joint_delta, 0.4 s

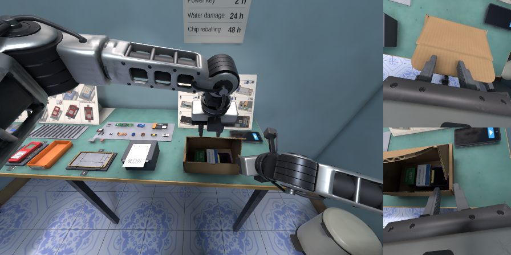R joints 48 57 -70 135 -156 75 67, 428 -163 110, 68 13 -73, 18 -98 0, 28. L joints 107 8 -100 94 -92 80 86, 453 -36 212, 31 0 -95, 0 -100 0, 44. Torso joints 413. Base. Head 3 39. Camera 126 5 495, 78 4 -63, 5 -100 0

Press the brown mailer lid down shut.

R544637516414754252202500 L483499483540474485546500 E501500
